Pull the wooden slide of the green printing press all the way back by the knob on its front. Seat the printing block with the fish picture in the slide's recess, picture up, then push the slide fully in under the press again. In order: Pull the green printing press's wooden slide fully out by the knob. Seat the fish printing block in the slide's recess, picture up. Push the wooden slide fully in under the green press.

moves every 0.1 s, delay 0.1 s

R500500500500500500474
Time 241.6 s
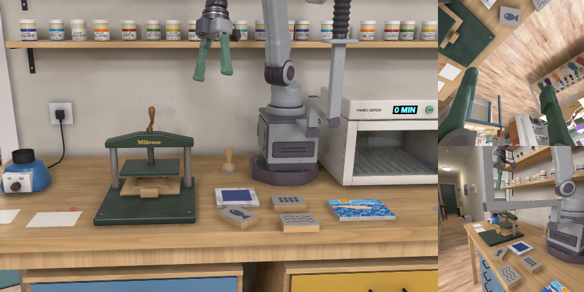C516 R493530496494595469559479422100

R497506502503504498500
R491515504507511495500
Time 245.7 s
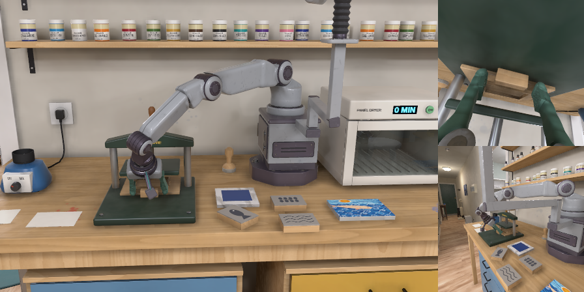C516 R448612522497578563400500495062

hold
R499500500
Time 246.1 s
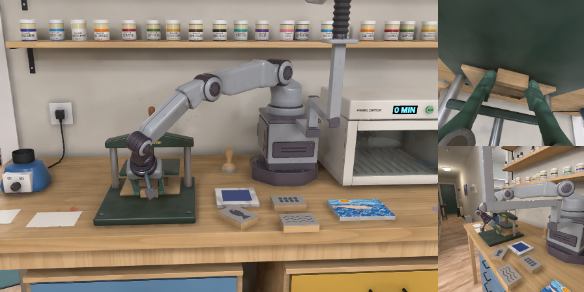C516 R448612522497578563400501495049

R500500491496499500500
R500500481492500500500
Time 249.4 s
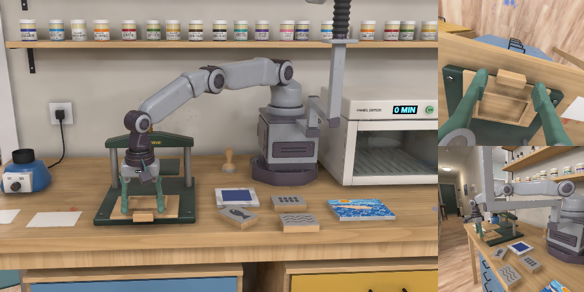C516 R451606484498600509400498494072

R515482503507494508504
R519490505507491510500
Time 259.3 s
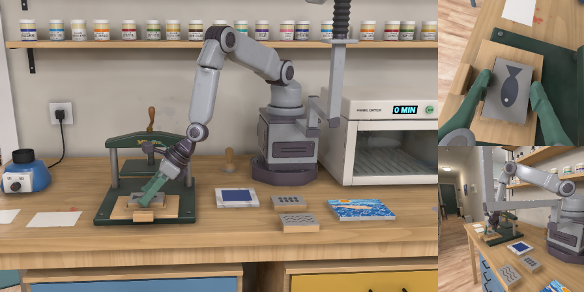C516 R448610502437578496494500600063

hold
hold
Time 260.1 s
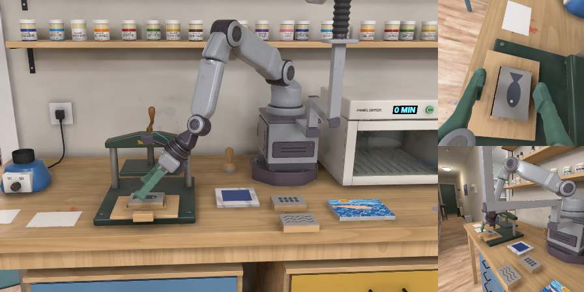C516 R448602495432573504502496600078

R504502468501515502460
R504503470498514498460
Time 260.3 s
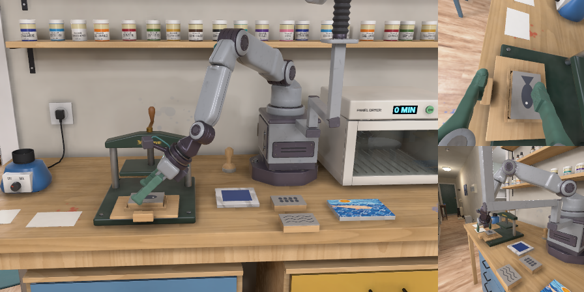C516 R448602488430570513512494599056

R503504472496513495460
R503512475495511494475
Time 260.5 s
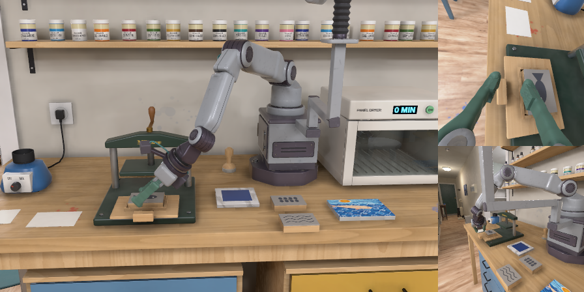C516 R449603482433572519523495597019

R503525481494508494500
R501527492495504496500
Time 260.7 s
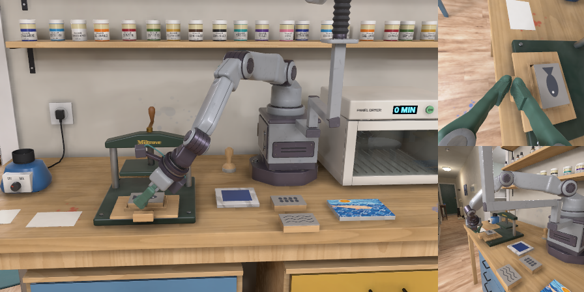C516 R449606477439576522530497595000

R499519504
R498510515
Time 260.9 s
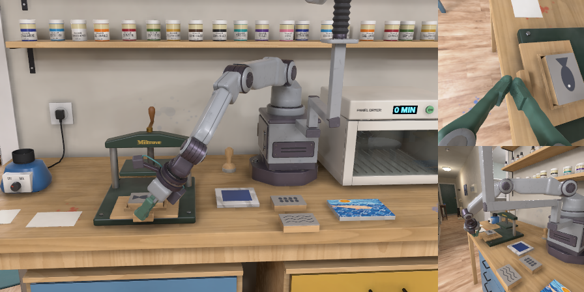C516 R449612476441578521532499595000

R497503522500500501500
R497501532
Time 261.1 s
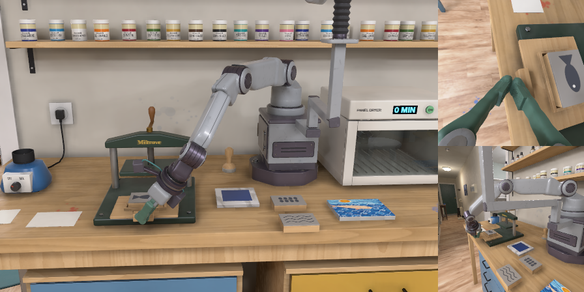C516 R449613480441578520532500595000

R497500540
R497499547
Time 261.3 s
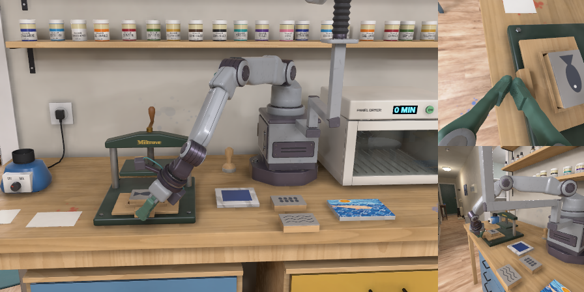C516 R449613487440578521532500595000

R497499549
R497500545
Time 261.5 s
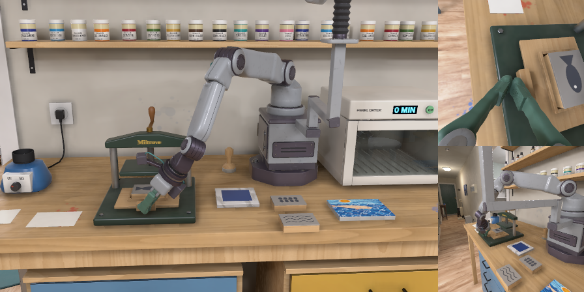C516 R448613497441578520532500595000

R498500537500501500500
R498500526
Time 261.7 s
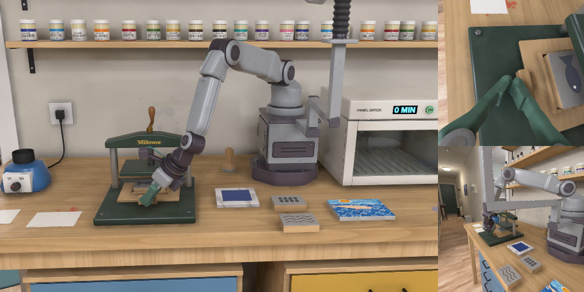C516 R448613506441578520532500595000

R499500520
R499500513
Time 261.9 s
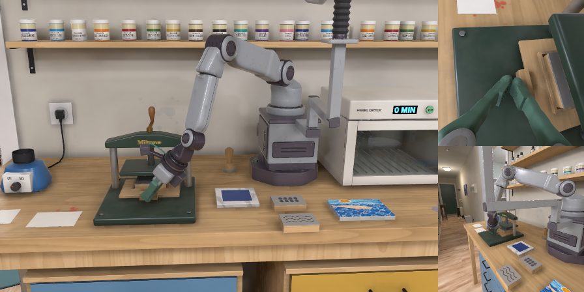C516 R447613512441578520533500595000

R500500509
R500500506
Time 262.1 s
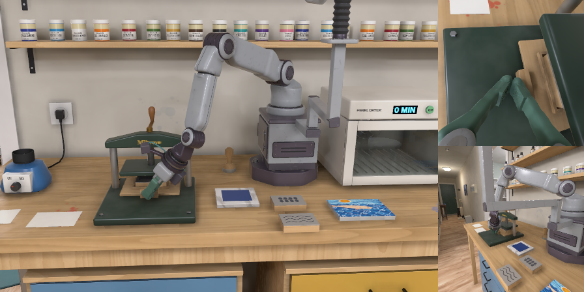C516 R447613514441578520533500595000

R500500506
R499500506
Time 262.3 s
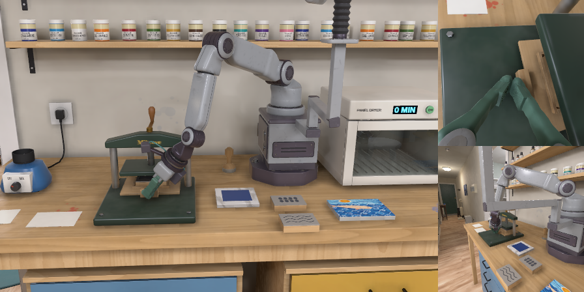C516 R447613515441578520532500595000

hold
hold
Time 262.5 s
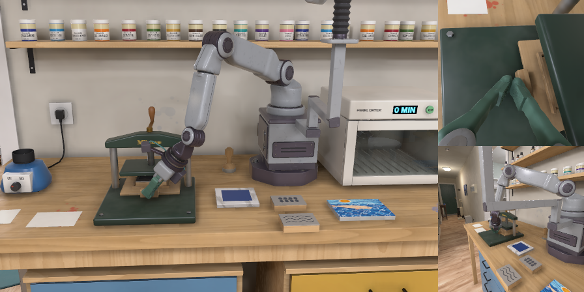C516 R447613515441578519532501595000

R501495494
R503488483
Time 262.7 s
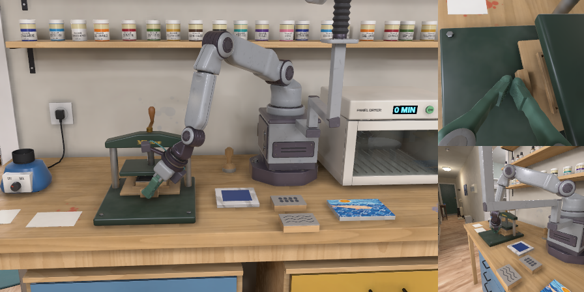C516 R447612514441578521533500594000

R510477472
R516469469500500500540
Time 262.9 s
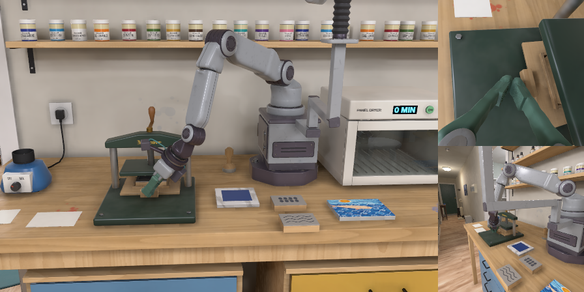C516 R449608508441578521533500594000

R519465470500500500540
R520466474500500500540
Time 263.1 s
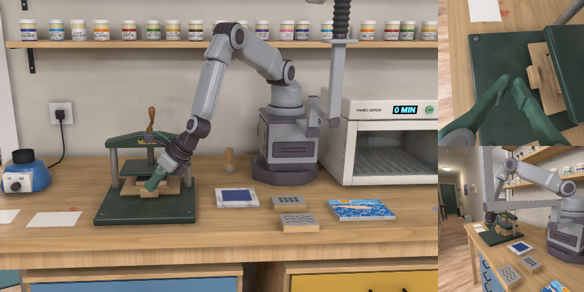C516 R453600502441578521533500594021

R517472479500500500540
R512481486500500499540
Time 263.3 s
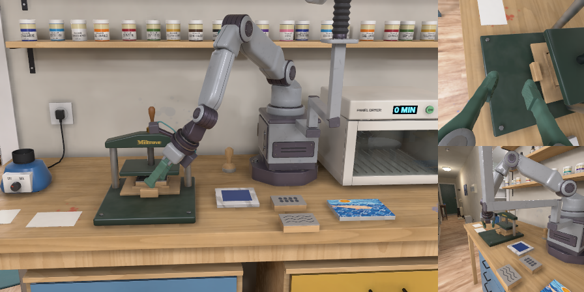C516 R457594497441578520533500595060

R506490493500500499540
hold
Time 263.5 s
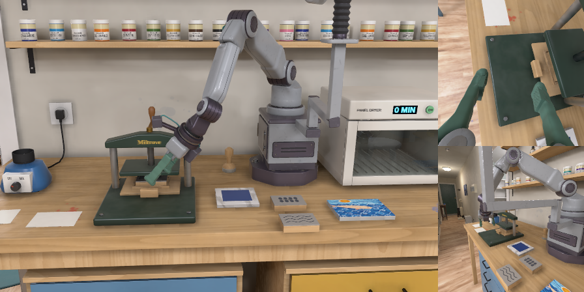C516 R459591495441578520533500594093

hold
hold
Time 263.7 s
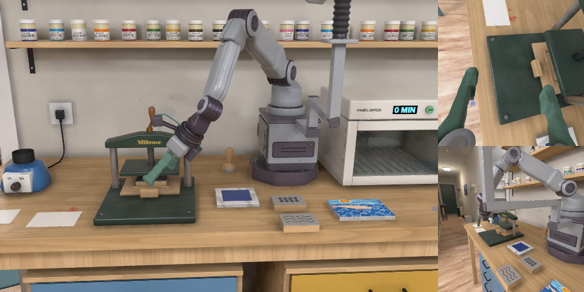C516 R459591495441578520533500595100

hold
hold
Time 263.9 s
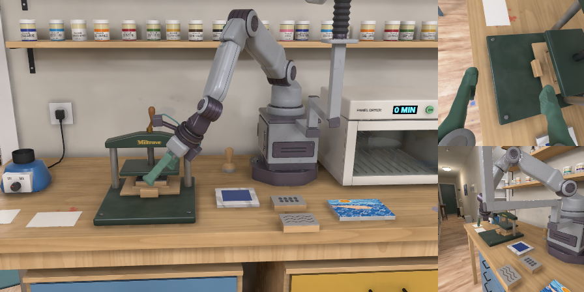C516 R459591495441578520533500595100

hold
hold
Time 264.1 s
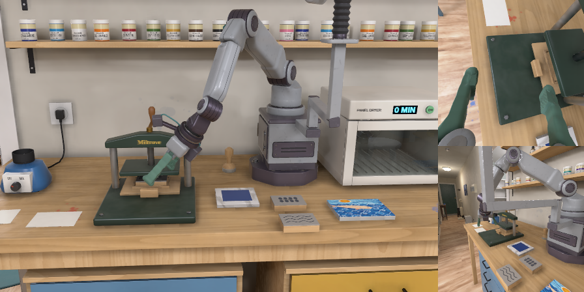C516 R459591495441578520533500595100

hold
hold
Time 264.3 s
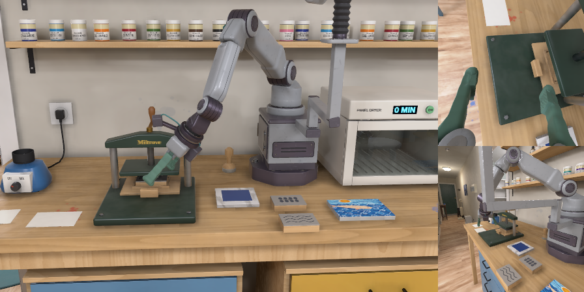C516 R459591495441578520533500595100

done
